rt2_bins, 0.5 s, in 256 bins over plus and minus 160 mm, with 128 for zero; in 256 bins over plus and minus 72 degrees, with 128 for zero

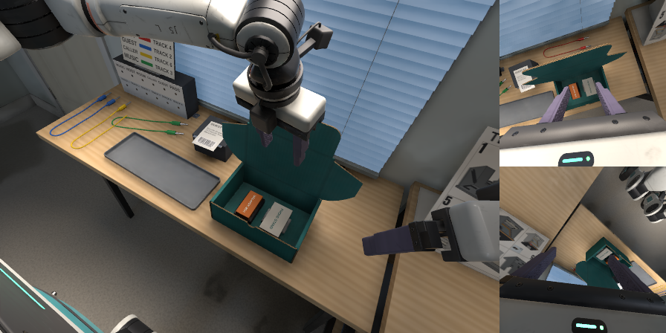R 434 -325 299, 27 17 -95, -52 86 0, 128. L 521 -75 278, 32 -5 -95, -16 -99 0, 64. Base. Camera 180 -182 634, 58 29 -76, 50 -86 4

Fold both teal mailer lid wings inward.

0 184 169 123 124 135 174 159 139 195 134 129 136 67 227 128 128 128
